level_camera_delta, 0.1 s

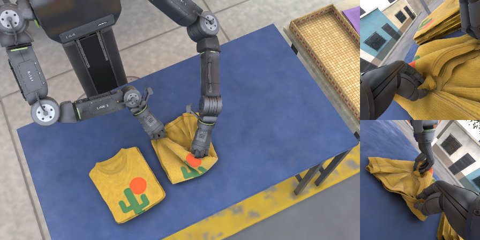R -139 1457 658, 6 100 -6, 71 -8 -70, 0, tips 16 39 103, 19 51 107, 7 48 106, -11 40 102, -24 42 92. L 8 1468 588, -2 100 -8, 32 9 94, 13, tips 13 -25 104, 18 -50 105, 3 -53 105, -11 -51 102, -23 -53 92. Base. Camera 2268, -4 90 44, 100 4 0

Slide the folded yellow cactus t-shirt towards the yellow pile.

R500500500500500500500t503534474i497473486m497486493r500500500l500500500 L501503501500500500487t500496500i500505500m500504500r500505500l500505500 B500500500
